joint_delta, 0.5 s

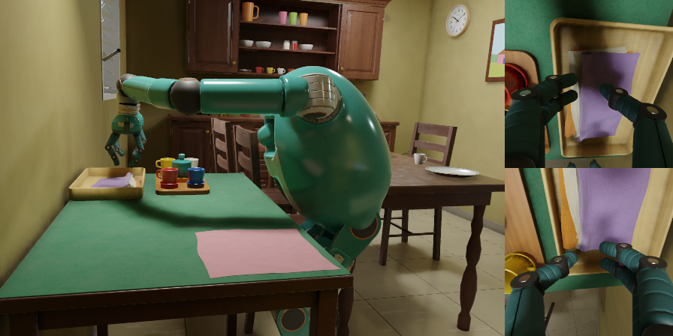R joints 97 54 -58 79 81 -95 39, 613 -203 890, 7 0 -100, 99 9 7, 26, tips 0 -23 145, 12 21 146, -12 21 147. L joints 110 24 -66 60 -100 93 64, 600 -23 886, 8 1 -100, 99 9 8, 27, tips 0 22 146, 12 -22 147, -12 -21 146. Torso joints 404. Base. Camera 401 1302 1105, -15 -97 -17, -99 15 4

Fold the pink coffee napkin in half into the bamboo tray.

R500500500501500500501501t500500500i500500500m500501500 L499501500502500500501500t500500500i500499500m500500500 B492518500
